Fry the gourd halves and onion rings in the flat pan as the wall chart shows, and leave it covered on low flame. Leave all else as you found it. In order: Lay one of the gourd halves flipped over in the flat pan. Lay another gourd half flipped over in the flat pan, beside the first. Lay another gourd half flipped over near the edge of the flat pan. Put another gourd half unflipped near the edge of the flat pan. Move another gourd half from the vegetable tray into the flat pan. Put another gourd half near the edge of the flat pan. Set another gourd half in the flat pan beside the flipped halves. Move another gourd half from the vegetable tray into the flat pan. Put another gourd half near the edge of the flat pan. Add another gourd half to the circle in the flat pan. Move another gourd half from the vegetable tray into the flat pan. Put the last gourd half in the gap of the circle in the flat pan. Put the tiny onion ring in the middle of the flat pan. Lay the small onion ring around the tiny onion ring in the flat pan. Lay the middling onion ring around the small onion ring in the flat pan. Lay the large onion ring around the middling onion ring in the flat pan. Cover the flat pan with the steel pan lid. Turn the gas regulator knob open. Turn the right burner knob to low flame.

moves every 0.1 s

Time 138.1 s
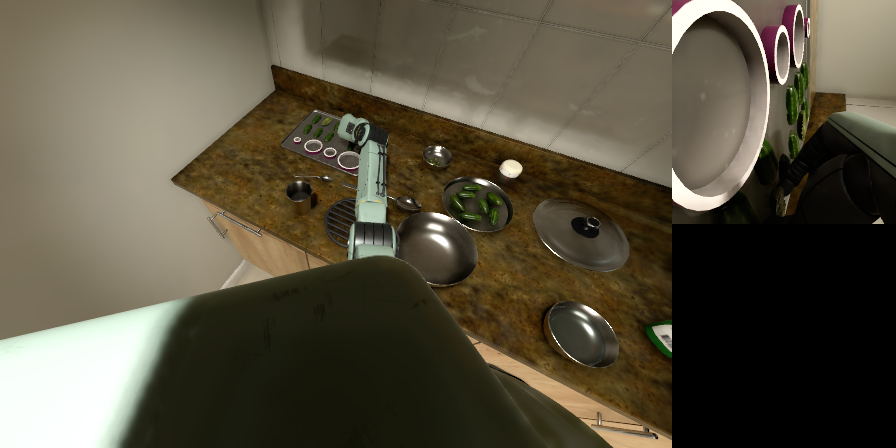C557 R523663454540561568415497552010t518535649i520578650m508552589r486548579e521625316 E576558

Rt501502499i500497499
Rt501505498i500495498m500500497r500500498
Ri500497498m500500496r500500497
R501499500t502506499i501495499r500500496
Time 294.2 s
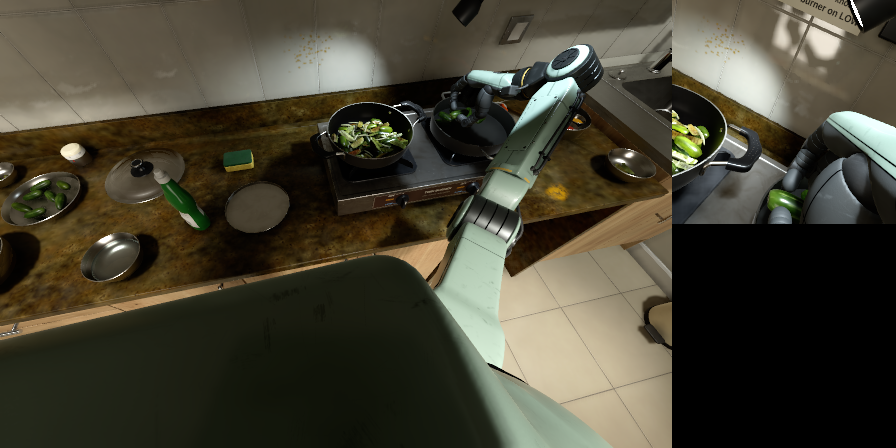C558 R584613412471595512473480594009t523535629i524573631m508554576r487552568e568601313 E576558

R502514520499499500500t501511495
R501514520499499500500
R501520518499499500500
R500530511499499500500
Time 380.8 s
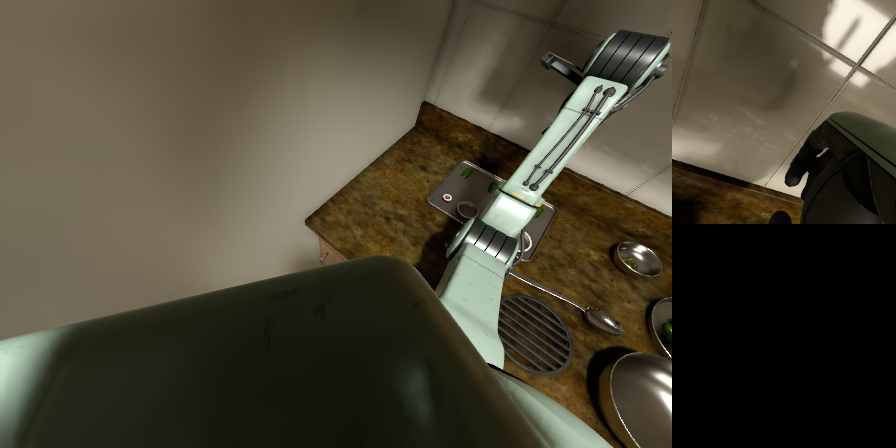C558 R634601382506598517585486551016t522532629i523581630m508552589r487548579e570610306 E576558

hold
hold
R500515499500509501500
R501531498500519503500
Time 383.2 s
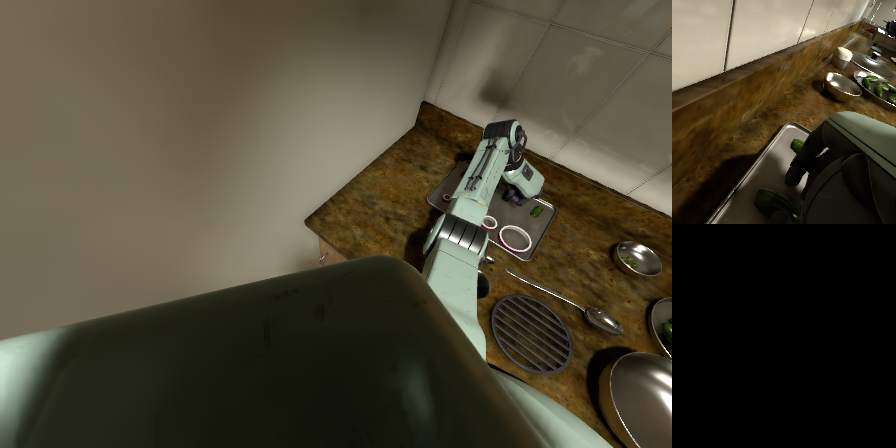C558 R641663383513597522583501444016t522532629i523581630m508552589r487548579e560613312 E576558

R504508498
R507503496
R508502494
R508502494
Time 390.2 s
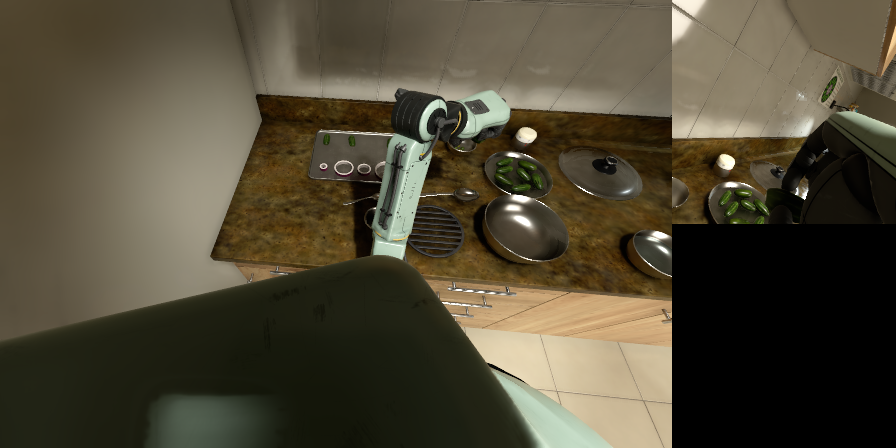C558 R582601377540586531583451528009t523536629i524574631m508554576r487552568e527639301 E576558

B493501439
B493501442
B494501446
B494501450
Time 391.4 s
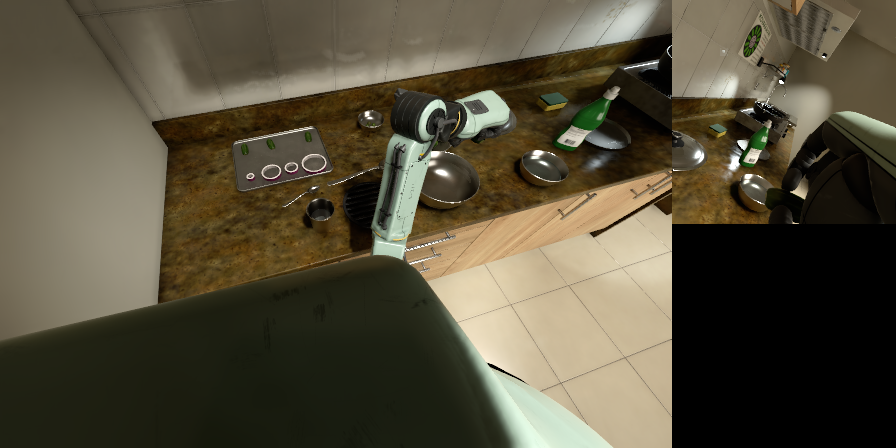C557 R582601377540586531583451528009t523536629i524574631m508554576r487552568e527639302 E576558

hold
Rt500505498i501494497
hold
hold
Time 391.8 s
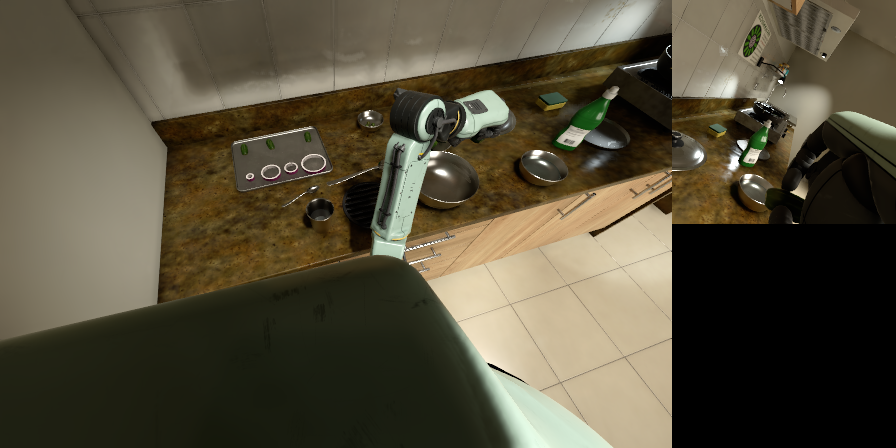C558 R582601377540586531583451528009t523536629i524574631m508554576r487552568e526639302 E576558

hold
B502500500
B506500500
B509500500
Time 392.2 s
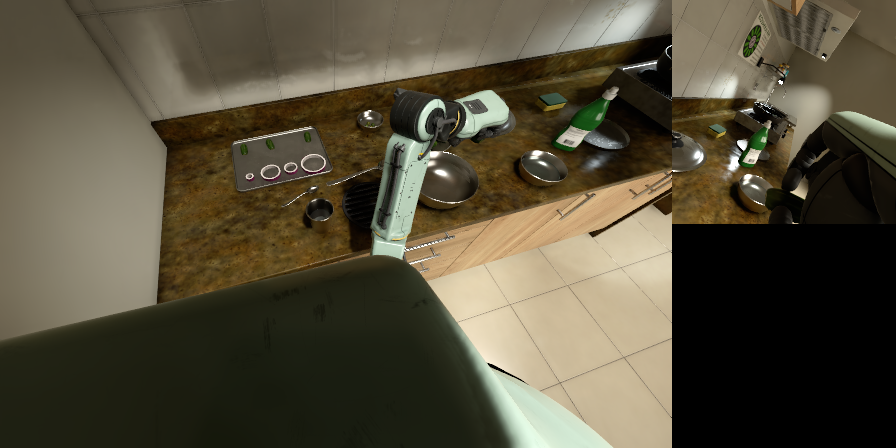C557 R582600377540586531583451528009t523536629i524574631m508554576r487552568e527639302 E576558

B511500500
B514500500
B518500500
B521500500
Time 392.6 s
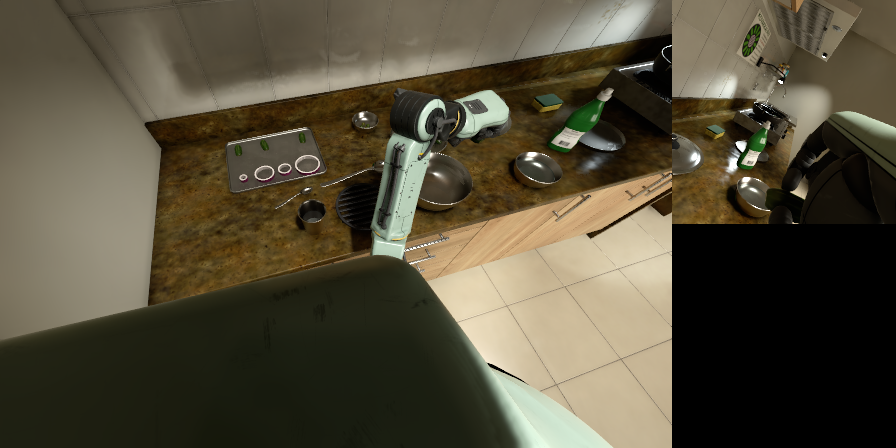C557 R582600377540586531583451528009t523536629i524574631m508554576r487552568e527639302 E576558

B523500500
B526500500
B529500500
B531500501
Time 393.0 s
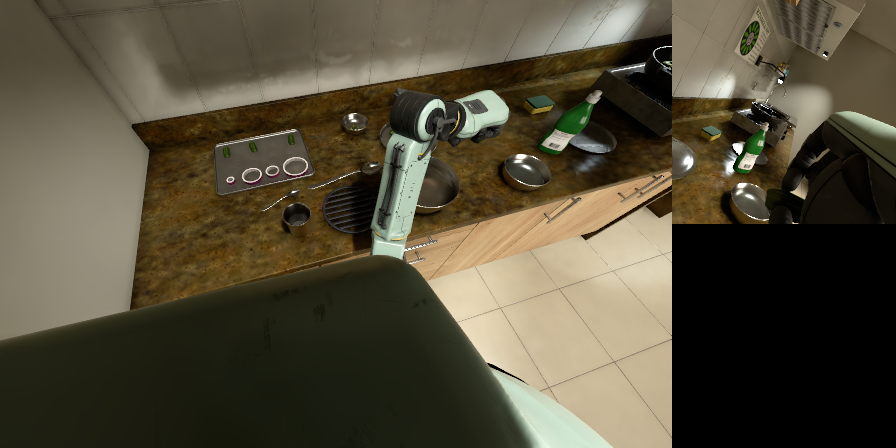C557 R582600377540586531583451528009t523536629i524574631m508554576r487552568e527639302 E576558

B534500501
B537500501
B539500501
B541500501
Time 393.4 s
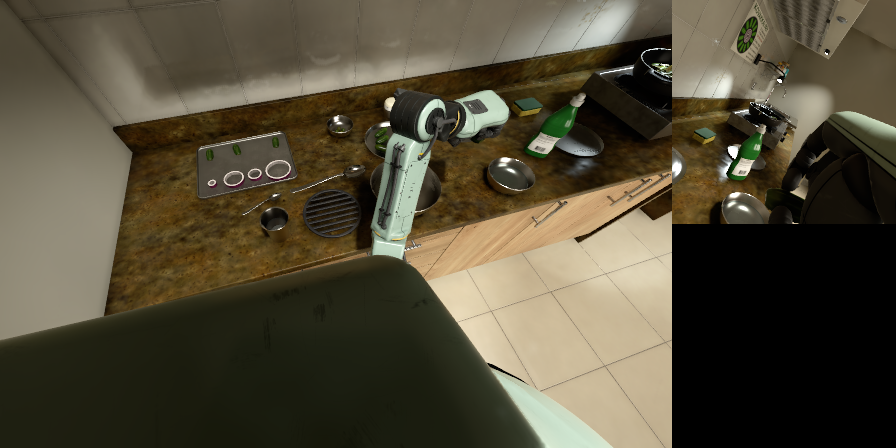C558 R582601377540586531583451528009t523536629i524574631m508554576r487552568e527639302 E576558

B544500501
B547500502
B548500502
B550500502
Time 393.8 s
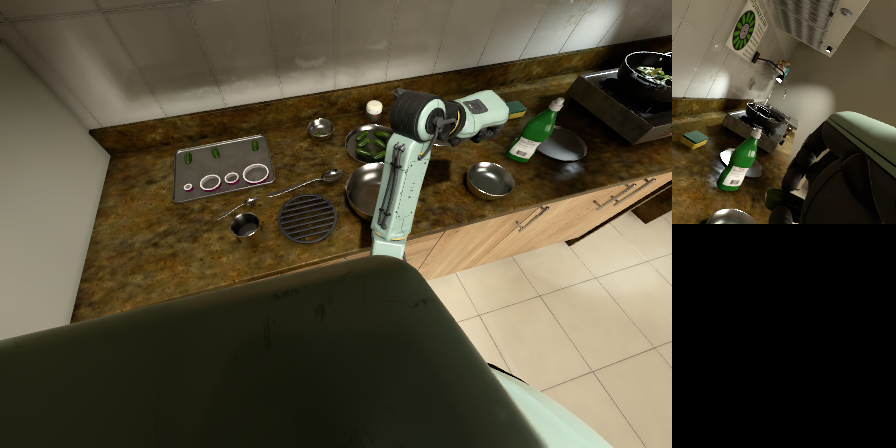C558 R582601377540586531583451528009t523536629i524574631m508554576r487552568e526639302 E576558

B552500502
B555500502
B556500502
B558500502
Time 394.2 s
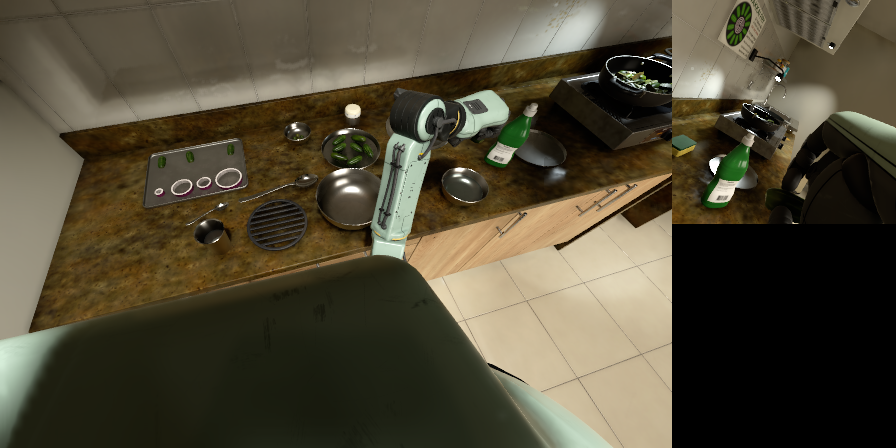C558 R582601377540586531583451528009t523536629i524574631m508554576r487552568e526639302 E576558

B559500502
B560500502
B562500502
B564500502
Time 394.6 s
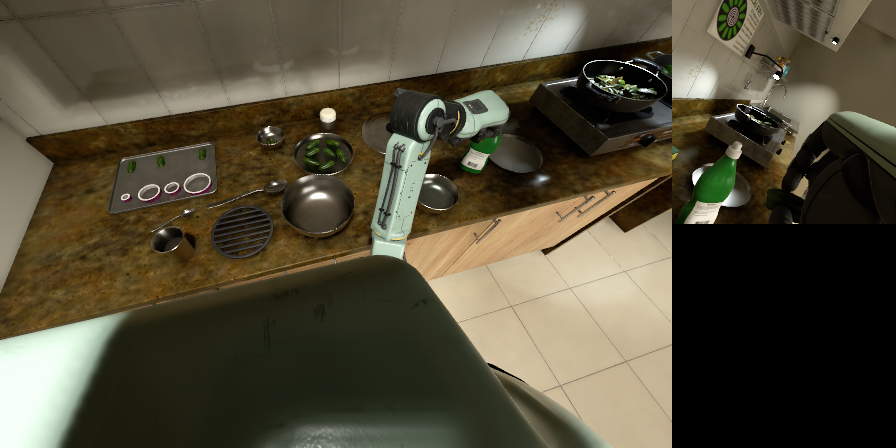C557 R582600377540586531583451528009t523536629i524574631m508554576r487552568e527639302 E576558

B564500502
B565500502
B566500502
B567500503
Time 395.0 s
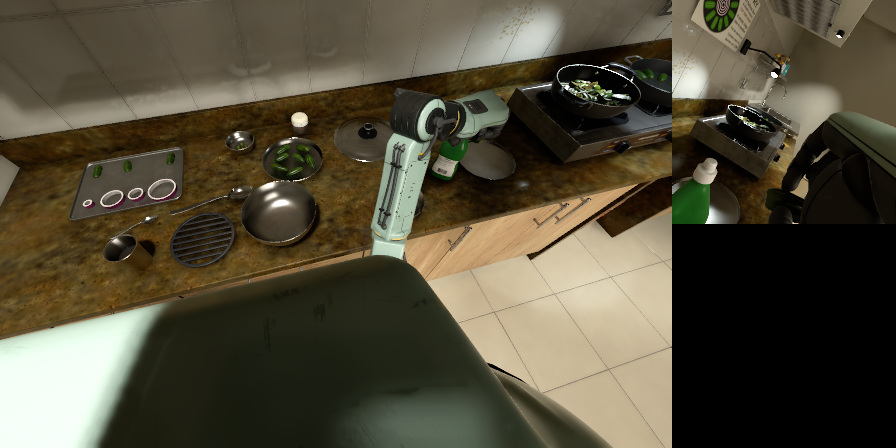C557 R582600377540586531583451528009t523536629i524574631m508554576r487552568e527639302 E576558

B567500503
B568500502
B568500502
B568500502
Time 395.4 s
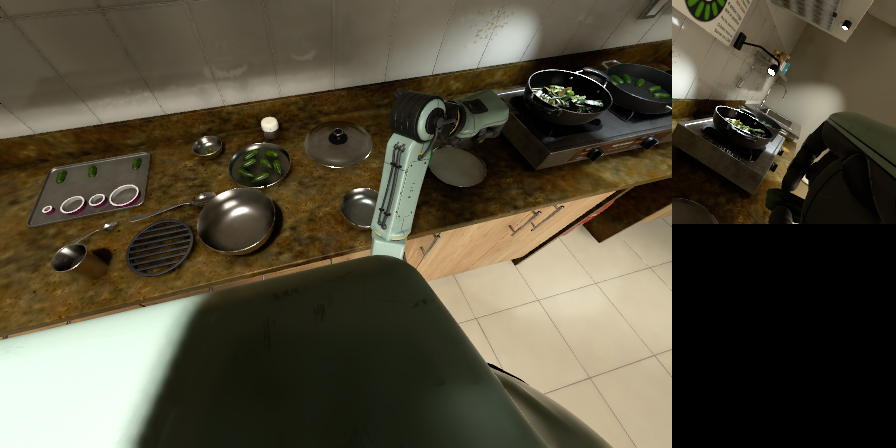C558 R582601377540586531583451528009t523536629i524574631m508554576r487552568e530639302 E576558

B568500503
B568500503
B568500502
B567500502
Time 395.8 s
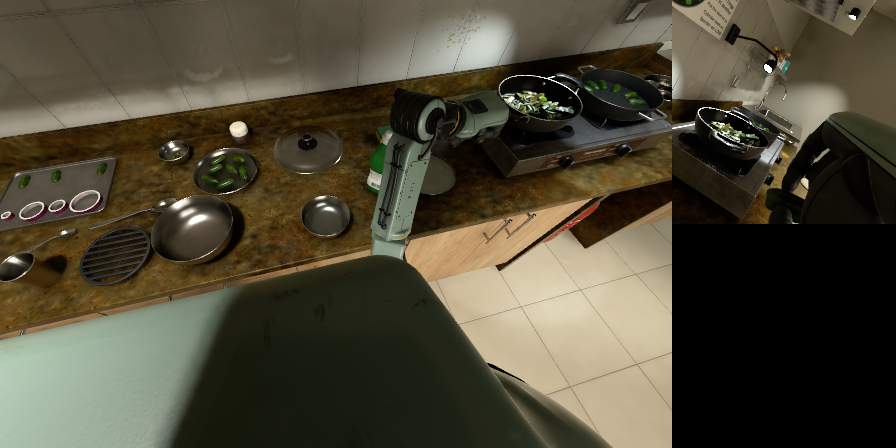C558 R582601377540586531583451528009t523536629i524574631m508554576r487552568e527639302 E576558

B566500502
B566500503
B566500503
B565500502
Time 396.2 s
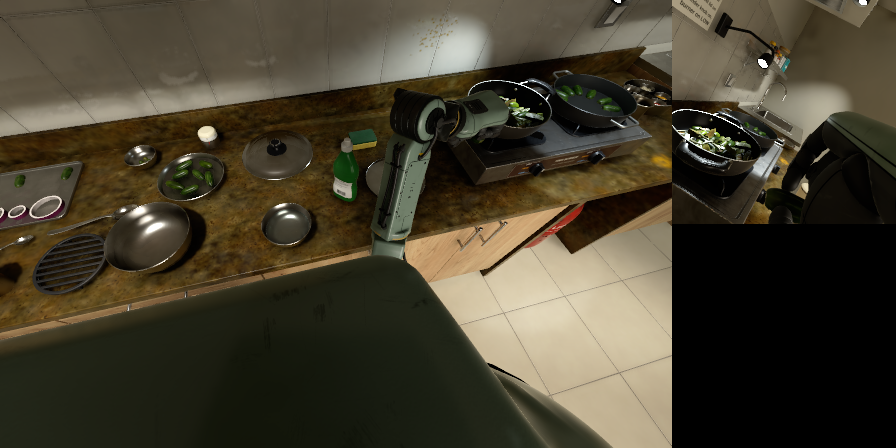C558 R582600377540586531583451528009t523536629i524574631m508554576r487552568e527639302 E576558

B564500502
B562500502
B561501502
B560500502
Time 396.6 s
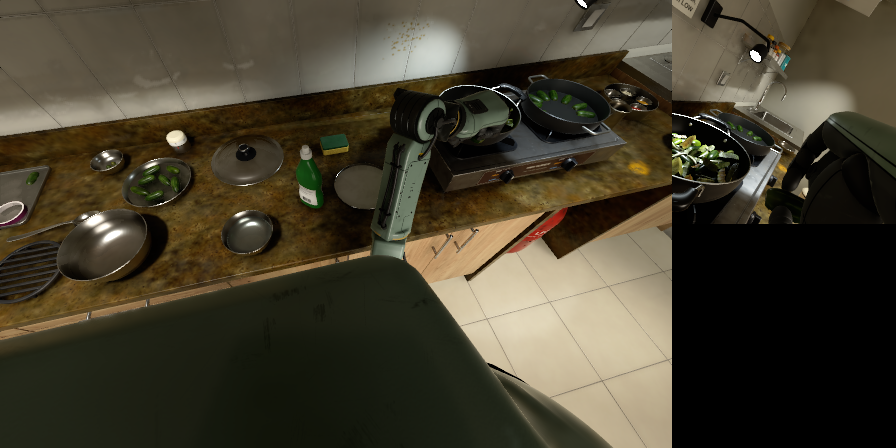C558 R582601377540586531583451528009t523536629i524574631m508554576r487552568e526639302 E576558

B558500500
B556500501
B555500502
B553500502
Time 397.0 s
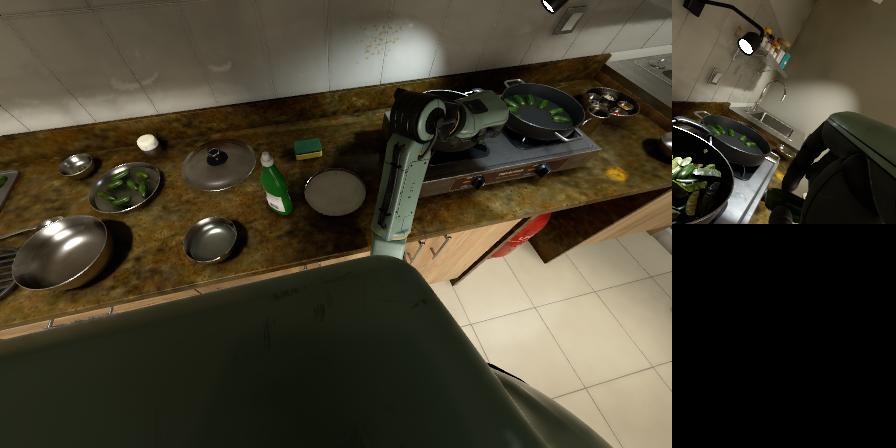C558 R582601377540586531583451528009t523536629i524574631m508554576r487552568e526639302 E576558

B551500502
B549501502
B547500502
B544500500
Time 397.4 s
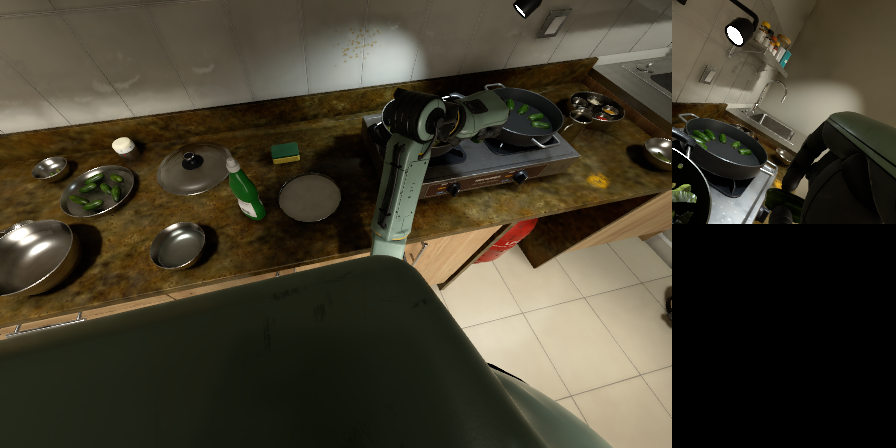C558 R582601377540586531583451528009t523536629i524574631m508554576r487552568e526639302 E576558

B542500500
B540500501
B537500501
B535500502
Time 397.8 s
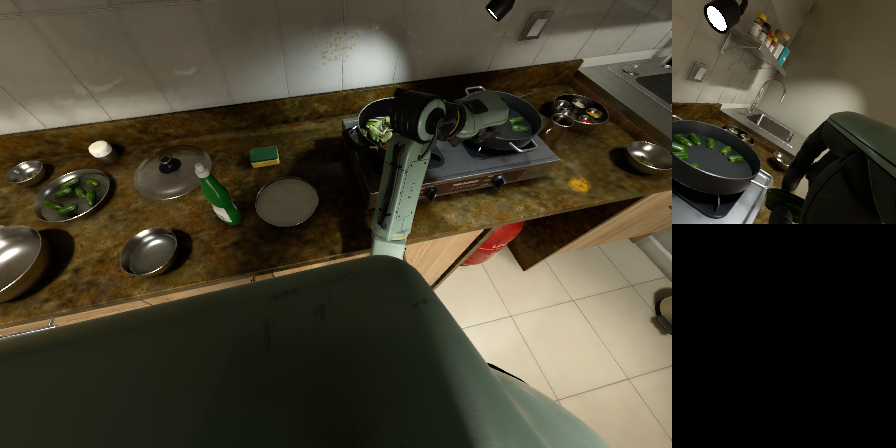C558 R582601377540586531583451528009t523536629i524574631m508554576r487552568e528639302 E576558

B532500501
B529500501
B526500501
B524500501
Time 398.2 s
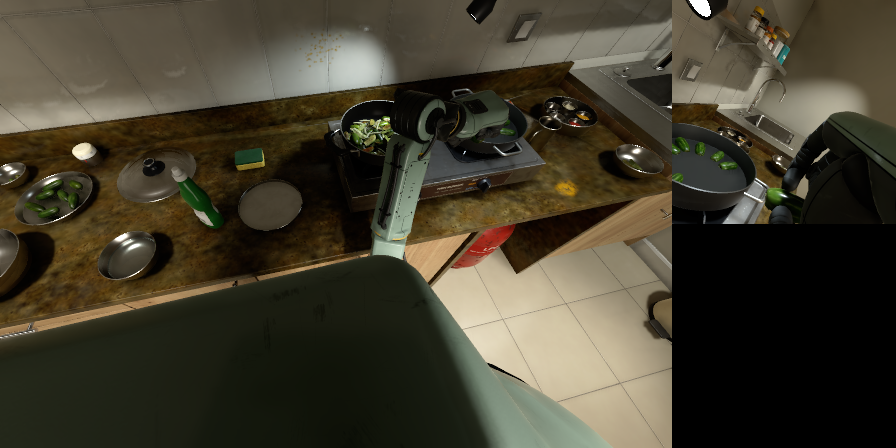C558 R582601377540586531583451528009t523536629i524574631m508554576r487552568e526639302 E576558

B521500501
B518500501
B515500500
B513500500
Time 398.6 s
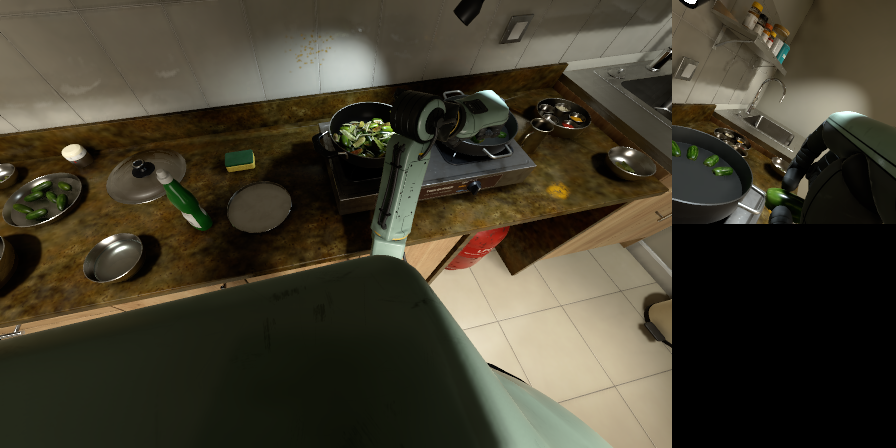C558 R582601377540586531583451528009t523536629i524574631m508554576r487552568e526639302 E576558

B510500500
B506500500
B503500500
hold
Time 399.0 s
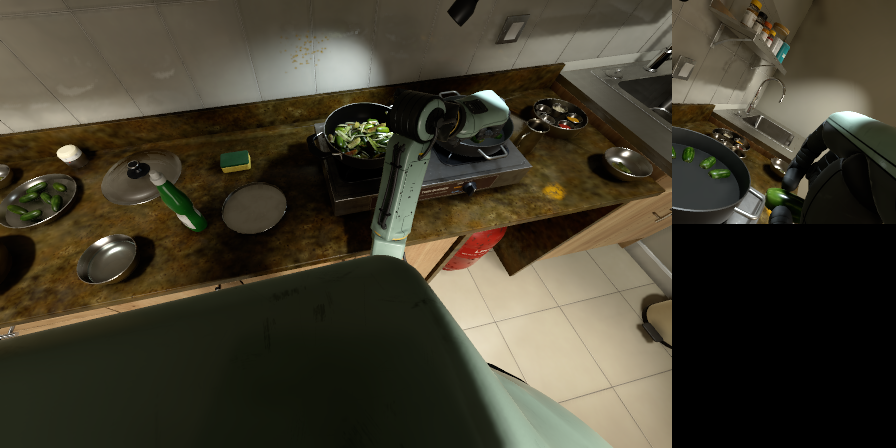C558 R582601377540586531583451528009t523536629i524574631m508554576r487552568e526639301 E576558

hold
hold
hold
R514506513496497502500
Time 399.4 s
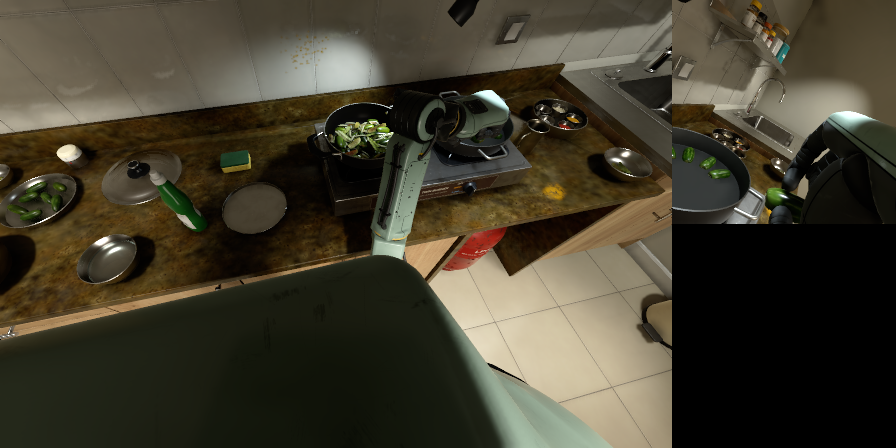C557 R582601378540586531583452529009t523536629i524574631m508554576r487552568e527639302 E576558

R528513527491494503500
R538517536489492504500i501494497
R542518539488490505500t500507497i501492496
R540517537489490505500t500508497i501491495
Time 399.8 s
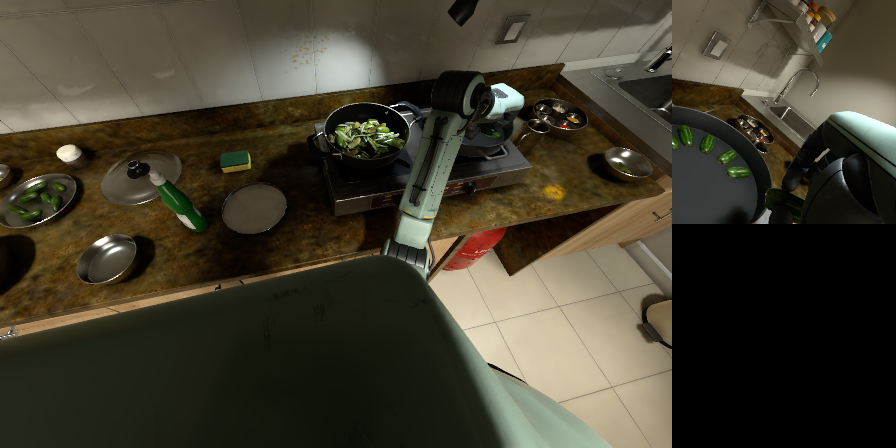C558 R598609393530593519581464547009t523536629i524574631m508554576r487552568e537630308 E576558

R536516534490491504500t500509496
R533515531491491504500t501511495i502489494
R530513528492492504500
R527513525493493503500
